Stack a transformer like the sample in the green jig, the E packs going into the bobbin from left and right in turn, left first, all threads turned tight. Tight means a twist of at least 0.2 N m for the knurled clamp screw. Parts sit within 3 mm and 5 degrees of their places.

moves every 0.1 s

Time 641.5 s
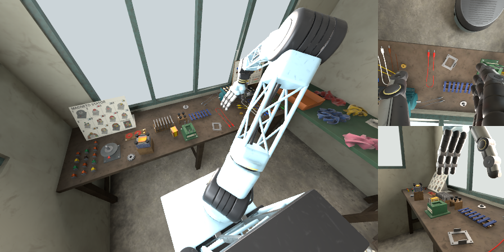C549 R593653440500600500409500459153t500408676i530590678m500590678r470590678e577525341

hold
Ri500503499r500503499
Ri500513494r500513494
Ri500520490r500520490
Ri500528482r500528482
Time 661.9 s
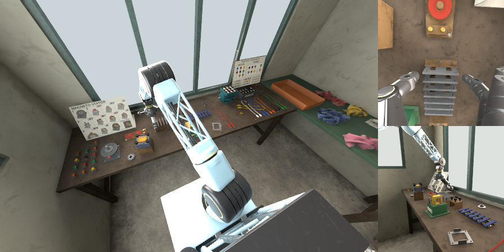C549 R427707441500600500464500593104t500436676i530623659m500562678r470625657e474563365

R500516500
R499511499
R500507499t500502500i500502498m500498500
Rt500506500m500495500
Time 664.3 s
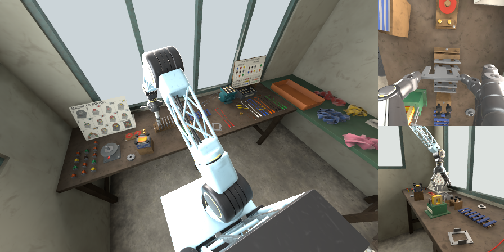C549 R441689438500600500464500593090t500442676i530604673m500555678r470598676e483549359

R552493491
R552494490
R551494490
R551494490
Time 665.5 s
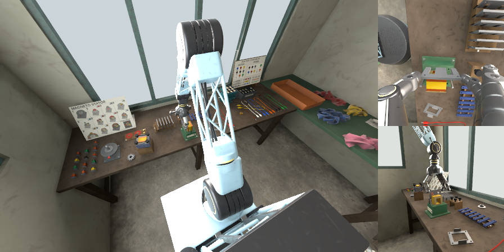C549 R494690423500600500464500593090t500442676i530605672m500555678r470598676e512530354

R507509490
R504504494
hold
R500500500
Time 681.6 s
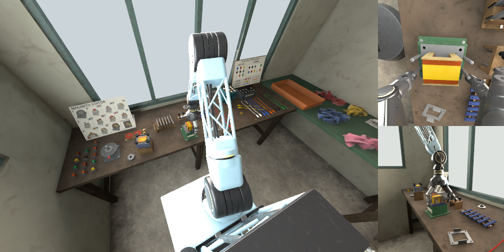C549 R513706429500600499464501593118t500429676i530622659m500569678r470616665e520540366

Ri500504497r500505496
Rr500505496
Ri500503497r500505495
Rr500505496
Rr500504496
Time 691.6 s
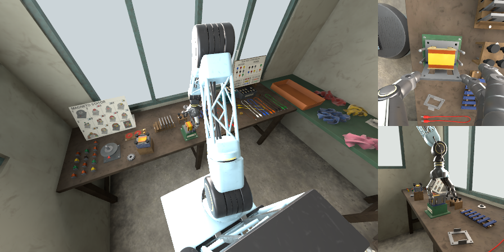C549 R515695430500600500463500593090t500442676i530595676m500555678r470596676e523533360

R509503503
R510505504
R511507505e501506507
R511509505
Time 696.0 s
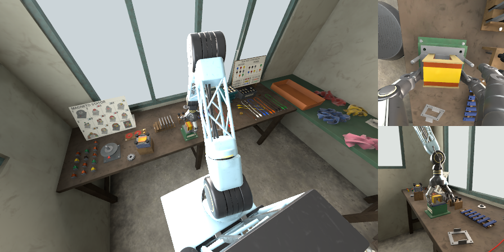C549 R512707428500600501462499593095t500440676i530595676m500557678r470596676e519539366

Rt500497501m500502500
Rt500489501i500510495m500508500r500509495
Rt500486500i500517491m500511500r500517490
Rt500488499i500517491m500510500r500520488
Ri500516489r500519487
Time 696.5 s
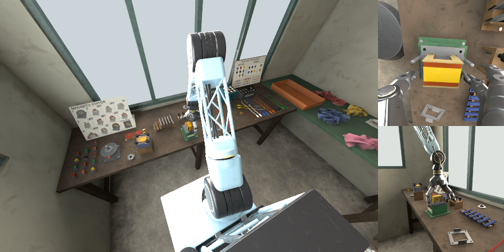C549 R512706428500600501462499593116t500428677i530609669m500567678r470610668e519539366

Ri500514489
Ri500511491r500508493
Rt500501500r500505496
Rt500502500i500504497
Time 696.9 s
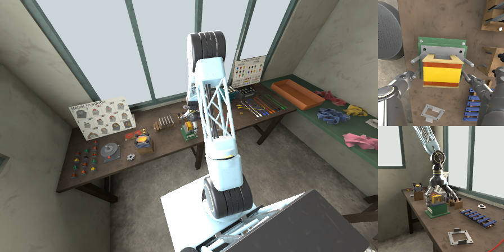C549 R512706428500600501462499593121t500425676i530623658m500569678r470624657e519539366

Rt500503500
Rt500503500
hold
R500499500
R500497500
R500493500
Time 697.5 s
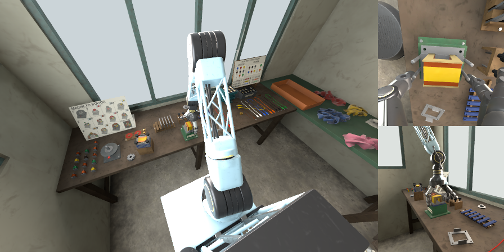C549 R512706428500600501462499593118t500428676i530625657m500569678r470625657e519539365

R501483501
R501474502t500501500m500498500
R501470509t500504500m500495500
R500473519
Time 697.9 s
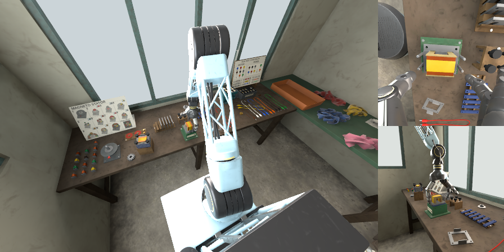C549 R512697430500600502462499593116t500429676i530625657m500568678r470625657e520534361

R500484533t500504500m500495500
R501496543t500503500
R501504550499501500500t500503500
R501507552t500503500
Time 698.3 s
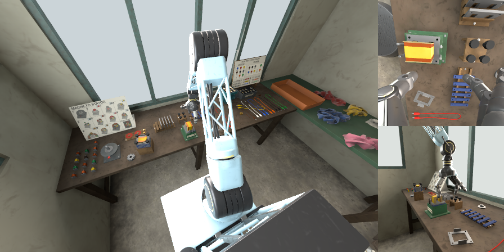C549 R513693447500600500463500593108t500432676i530625657m500563678r470625657e521540367

R502511551t500501500m500496500
R503516548500500500500t500504501i500496503m500490501r500498502
R505525543t500502500i500499500m500501500r500500499
R508532537i500501499m500503500
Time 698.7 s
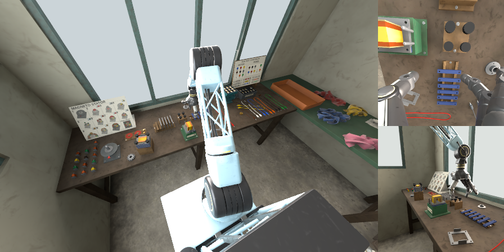C549 R514700467500600499463501593099t500435676i530622659m500557679r470624658e521556379

R509535526r500501499
R509533517i500502499r500505496
R507526508r500505496
R505516504r500502498
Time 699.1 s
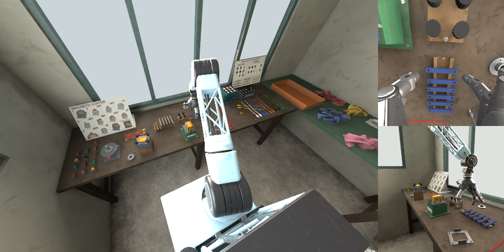C549 R517712475500600499463501593104t500436676i530626656m500562678r470624658e523569387

R502507501
Rr500500499
hold
Rr500504496
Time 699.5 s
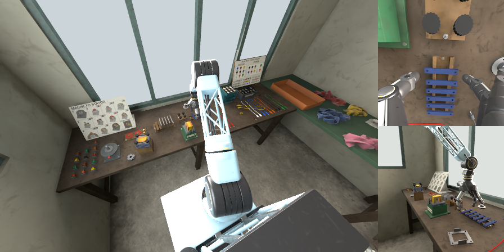C549 R518715475500600500463500593103t500436676i530625657m500562678r470621660e523570388

hold
Rr500505496
Rr500505496
hold
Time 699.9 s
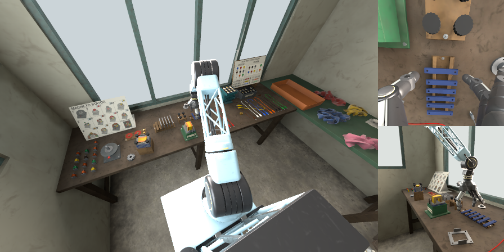C549 R518715475500600500463500593103t500436676i530625657m500562678r470624657e523570388

Rr500501499
R500503500
R500507500
R500513500
R500516500
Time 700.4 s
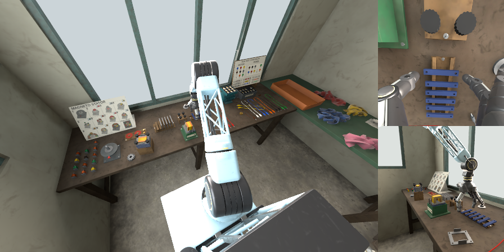C549 R518718475500600500463500593103t500436676i530625657m500562678r470623658e523572389

R500514500
R499510500t500502500m500498500
Rt500505500m500495500
R500501501
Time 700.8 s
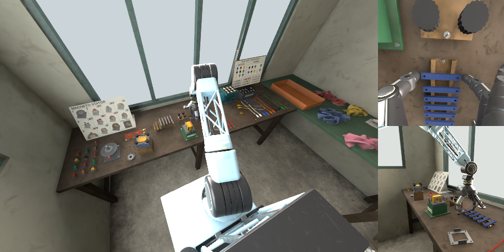C549 R518723475500600499463500593101t500437676i530625657m500561678r470623658e523575390

Rm500495500
R500500500m500495500
Rt500502500m500495500
Rt500500501i500499501m500496500r500501499
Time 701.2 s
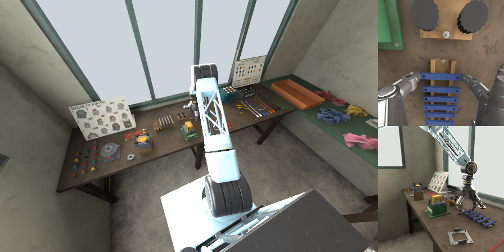C549 R518722475500600500463500593094t500440676i530625657m500557678r470623658e523575390

Rt500504500i500496503m500491500r500498502
Rt500509500i500492507m500485499r500494505
R500499500i500492507r500491507
R500497500t500512500i500492506m500484499r500491507
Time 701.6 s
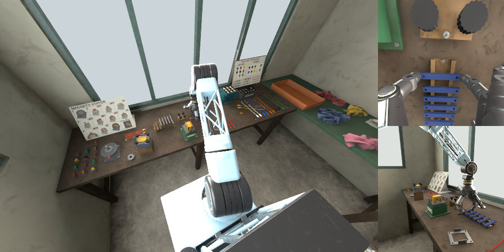C549 R518722475500600500463500593091t500440676i530618663m500554678r470616664e523575390

R500494500i500492506m500484499r500492506
R500485499i500492505r500492505
R499476496i500492505r500492505
R496466491500501500500i500492505r500493504
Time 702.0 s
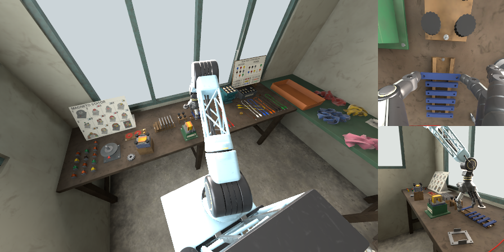C549 R517715474500600500463500593091t500440676i530608670m500554678r470607670e523571388

R493461486i500492505r500493504
R490459481i500493504r500493504
R489461475
R486467468i500497501r500496502
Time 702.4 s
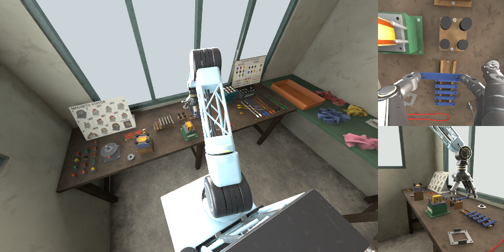C549 R513699466500600501464499593091t500440676i530600674m500554678r470600674e521556379

R483473462i500497501
R482479457
R481484455i500496502r500498501
R481488453
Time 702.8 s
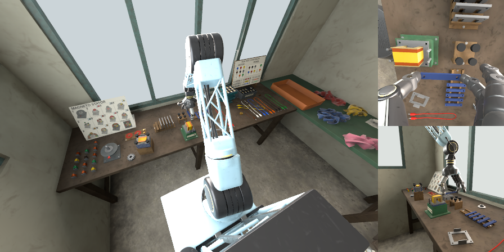C549 R505690448500600501464499593091t500441676i530597675m500555678r470598675e518541367

R480491453
R482496453
R483502456
R488512464
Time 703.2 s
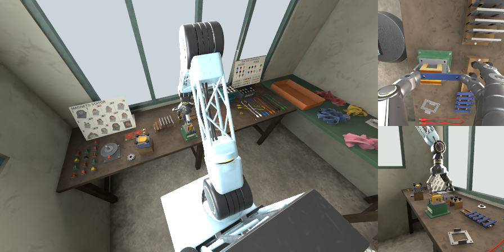C549 R498690429500600501464499593091t500441676i530595676m500555678r470597676e514532356

R493520473
R497526483
R500527491
R501521497
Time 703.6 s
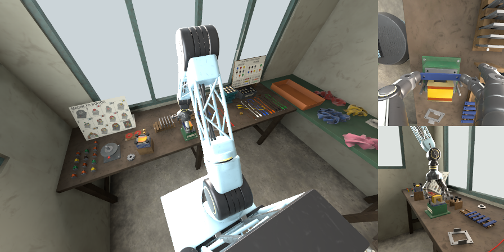C549 R497701422500600500464500593091t500441676i530595676m500555678r470597676e511535358

R501512500
R500505500
R500501500
hold
hold
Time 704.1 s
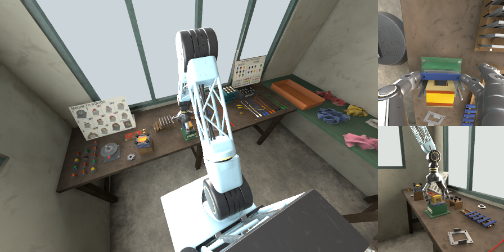C549 R497703422500600500464500593091t500441676i530595676m500555678r470597676e511537360

hold
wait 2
R501502501
R501505502
R502508502501501500500
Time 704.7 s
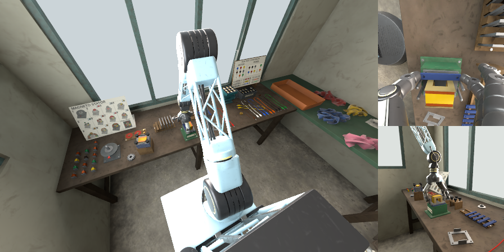C549 R497704423500600500464500593091t500441676i530595676m500555678r470597676e511537361

R502508501
R501505499500500500500
R500503500t500508500m500487500
Rt500503500m500496500
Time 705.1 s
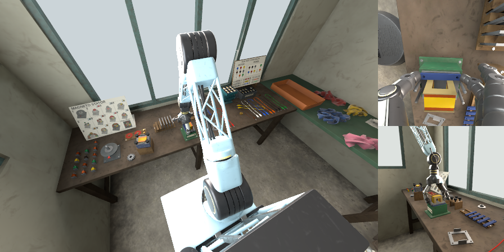C549 R497706423500600500465500593091t500441676i530595676m500555678r470597676e511539363

Rt500499500m500501500
hold
Rt500499500
Rt500499500m500501500
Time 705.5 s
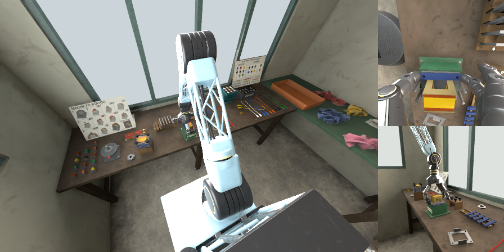C549 R497706423500600500465500593095t500439676i530595676m500557678r470597676e511539363

Rt500497501m500503500
Rt500489501i500510495m500508500r500509495
Rt500486500i500517491m500510500r500516490
Ri500522486m500510500r500520487
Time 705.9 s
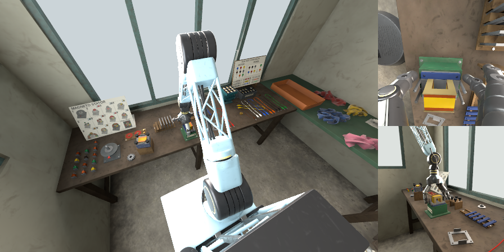C549 R497706423500600500465500593113t500429677i530607671m500565678r470607670e511539363

Rt500492499i500519487r500516489
Rt500496499i500511491r500512491
Rt500499500i500508493r500508493
Rt500501500r500506495
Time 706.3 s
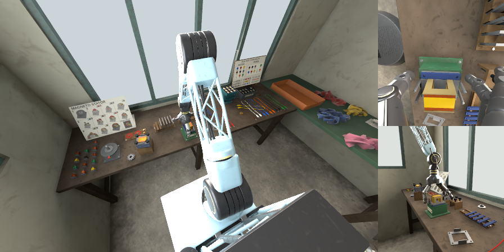C549 R497706423500600500465500593122t500424676i530622659m500569678r470622659e511539363

Rt500502500i500504497
Rt500503500
hold
Rt500503500
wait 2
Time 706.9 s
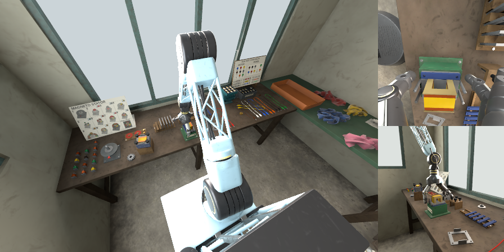C549 R497706423500600500465500593119t500427676i530625657m500569678r470625657e511539363

R500497500
R500493500
R500483500
R499474500m500499500
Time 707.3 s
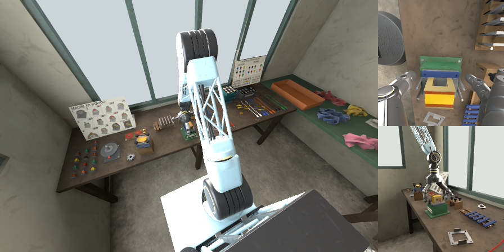C549 R497703423500600500465500593118t500428676i530625657m500569678r470625657e511537361

R492470503t500504500m500496500
R482472506
R469482512t500504500m500495500
R460492516t500503500m500496500
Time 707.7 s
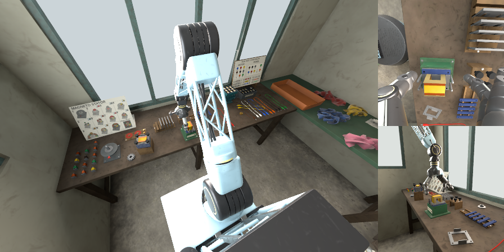C549 R490692426500600501465499594111t500431676i530625657m500565678r470625657e509532355

R454500518t500503500
R452502518
R451503517t500499500
R451503519t500502500i500499501m500494500r500498502
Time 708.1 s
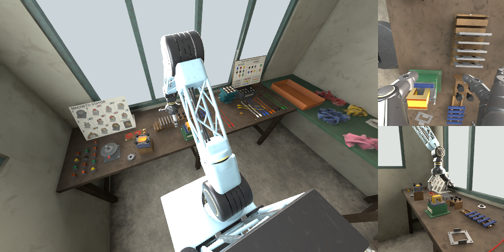C549 R470692433500600500465500594107t500433676i530625657m500563678r470625657e498539358

R450503519t500500499i500500499m500499500r500501500
R450503519t500502500m500499500
R452505517501499500500t500502500m500503500
R457508516i500505496
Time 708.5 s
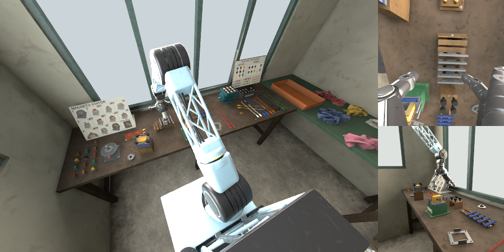C549 R450694441501600500464501593104t500434676i530620661m500561678r470625657e487549362

R467514512i500505496
R479518509500500501500
R490518504
R497514501
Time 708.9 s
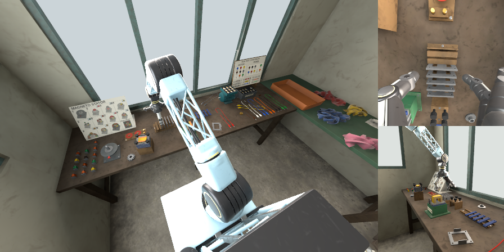C549 R440700445501600499464501593104t500435676i530625657m500562678r470624657e481558366

R500507500
hold
R501500500
hold
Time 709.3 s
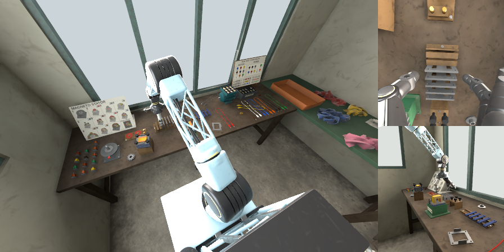C549 R439702445500600500464500593104t500435676i530625657m500562678r470624657e481559366

hold
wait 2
R500502500
R500505500
R500510501e495506501
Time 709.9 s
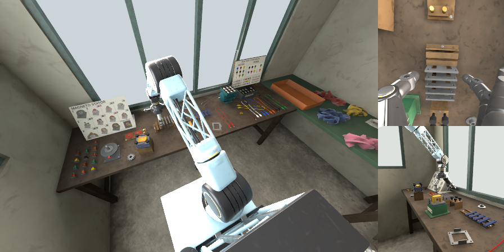C549 R439703445500600500464500593104t500435676i530625657m500562678r470624657e481560366

R500514501
R499516501
R500515501
R500512500
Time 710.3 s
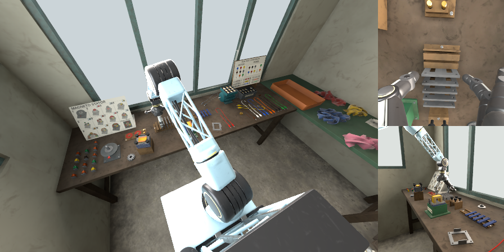C549 R439710445500600500464501593104t500435676i530625657m500562678r470624657e479564368

R500507500t500502500m500499500
R500503500t500505500m500495500
Rt500509500m500492500
Rt500502500m500499500r500500499
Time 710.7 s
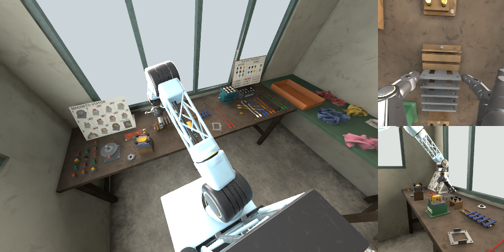C549 R439712446500600500464500593097t500439676i530625657m500559678r470624657e479565369

Rt500503500i500498501m500495500r500499500
Rt500507500i500495504m500488500r500496503
Rt500513500i500493506m500479499r500495504
Rt500513500i500492506m500480499r500494504
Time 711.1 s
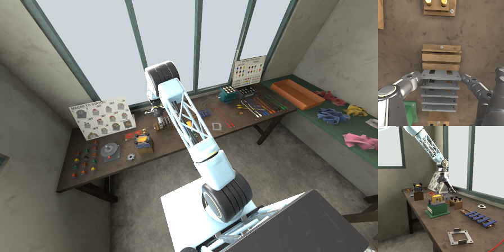C549 R439712446500600500464500593092t500441676i530621660m500555678r470616665e479565369

Rt500516499i500492506m500478498r500495504
Ri500492506r500497502
R500498500i500492505r500499501
R500495500i500492505
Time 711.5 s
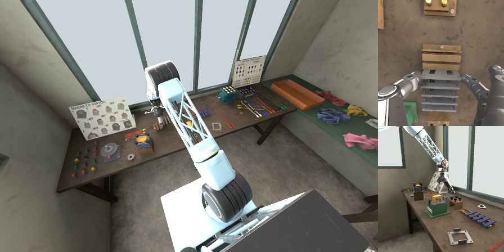C549 R439711445500600500464500593090t500442676i530611667m500555678r470609669e479565369

R500488500i500492505m500477497r500498501
R500479500i500492505
R501469500i500492505
R503463500i500492504r500497502
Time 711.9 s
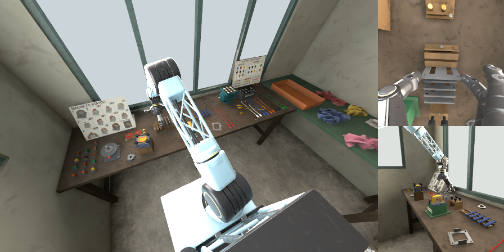C549 R439704445500600500464500593090t500442676i530602673m500555678r470607671e480560366

R509462498r500495503
R517467495
R529477490i500497501r500498501
R539485487
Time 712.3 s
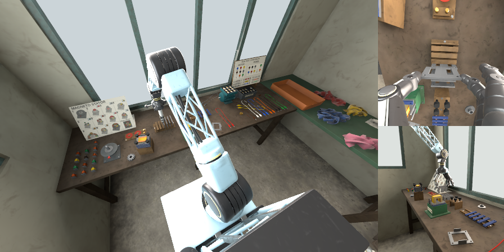C549 R446690443500600500464500593090t500442676i530596676m500555678r470603673e486549361

R547490485r500499500
R550492485
R549494485m500477498r500498501
R548494485r500496502
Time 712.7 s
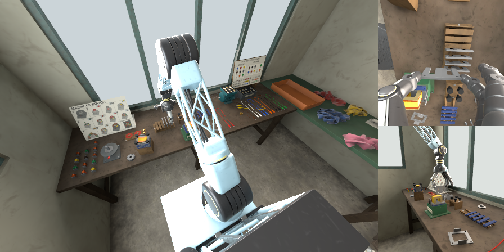C549 R466687437500600500464500593090t500442676i530594676m500556678r470601674e497539357

R548494485
R547494484
R542498483
R536502482r500498501
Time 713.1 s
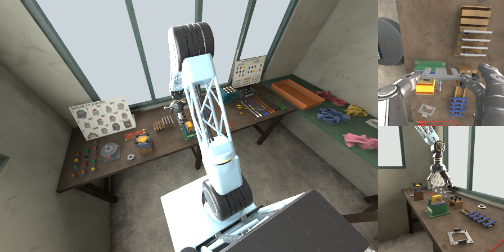C549 R485686430500600500464499593090t500442676i530594676m500556678r470598675e507532354

R528506480
R520508481
R512508486
R507505491
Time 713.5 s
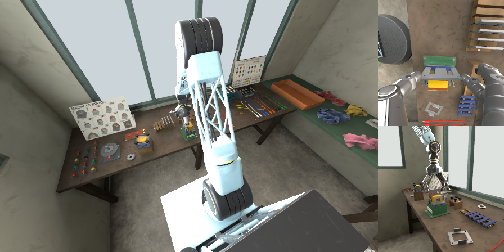C549 R495689423500600500464500593090t500442676i530594676m500555678r470597676e511529352

R503502496
hold
hold
hold
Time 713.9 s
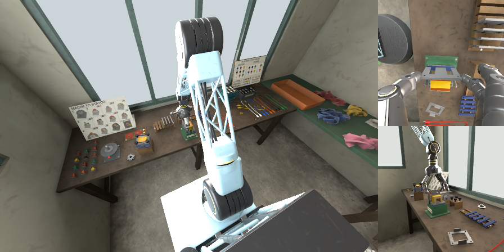C549 R496690422500600500464500593090t500442676i530594676m500555678r470597676e512529352

hold
R502502501
R504505502
R504507502
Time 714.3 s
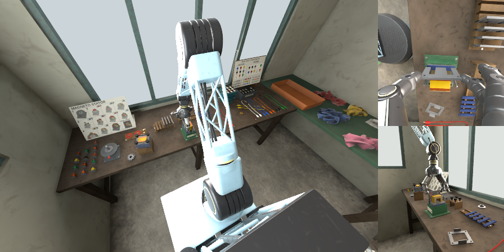C549 R497691422500600500464500593090t500442676i530594676m500555678r470597676e512530353

R503506501
R500505500
R497503499
R494502498
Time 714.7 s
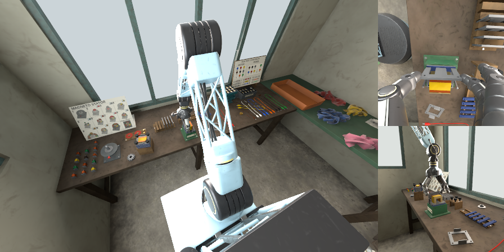C549 R496693422500600500464500593090t500442676i530594676m500555678r470597676e511531355

R492502497
R490503496
R488505495
R487508495
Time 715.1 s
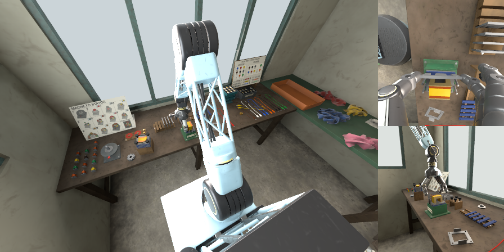C549 R492694421500600500464500593090t500442676i530594676m500555678r470597676e509531354

R488510495
R488512495
R489514495
R491515496
